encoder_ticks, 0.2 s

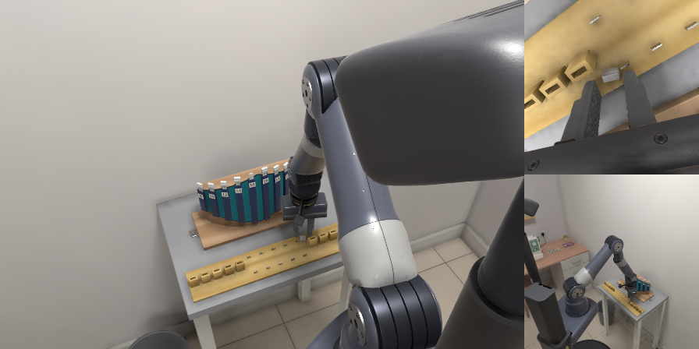R joints 32 59 91 1 30 8, 432 -232 35, 0 0 -100, 65 76 0, 25. Torso joints 583. Base. Camera -66 370 976, 53 -50 -68, -71 -70 -4
2413,2716,3087,2054,2389,2140,25,583,0,0,2048

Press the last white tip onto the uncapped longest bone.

2413,2735,3082,2053,2374,2141,25,583,0,0,2048
